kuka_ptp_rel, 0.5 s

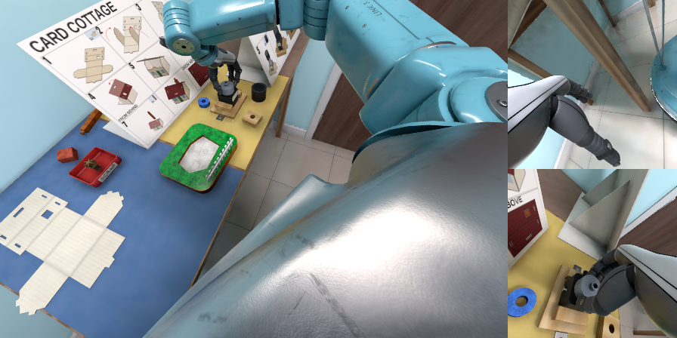R joints 106 39 -104 87 66 -102 131, 585 -326 854, 0 1 -100, 12 -99 -1, 37, tips 15 21 124, 21 73 125, 4 74 125. L joints -38 56 -35 95 -96 -25 133, 108 347 508, 0 0 -100, -94 34 0, 96, tips 15 12 123, 21 -106 124, 4 -106 125. Torso joints 204. Base. Camera 159 -44 1237, 34 -32 -88, -69 -72 0

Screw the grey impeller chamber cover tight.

R: PTP_REL {A1 2.26, A2 -11.57, A3 -8.04, A4 -25.52, A5 21.96, A6 -5.05, A7 21.13}
R: GRIP(22.4)
L: PTP_REL {A1 -0.25, A2 0.17, A3 0.13, A4 0.28, A5 0.10, A6 -0.15, A7 -0.09}
SET_torso({t1 -1.3})
